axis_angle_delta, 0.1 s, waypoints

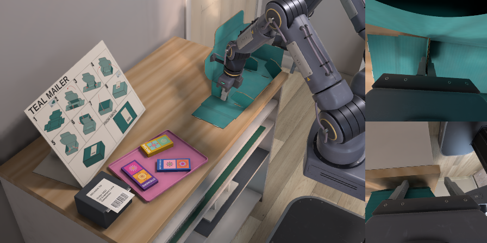R 434 -269 22, -3 62 -79, -100 -3 1, 95. L 529 25 18, 19 -1 -98, -1 -100 1, 2. Base. Camera -83 1233 1040, 42 -63 -65, -83 -55 0

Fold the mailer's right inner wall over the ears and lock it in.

right position: 0.0 -0.1 0.2; rotation: 0.11 -0.96 0.25 0.4
left position: 0.2 0.1 0.4; rotation: 0.34 0.94 -0.04 6.6; gripper: 0.0
base: 0.0 0.0 0.0
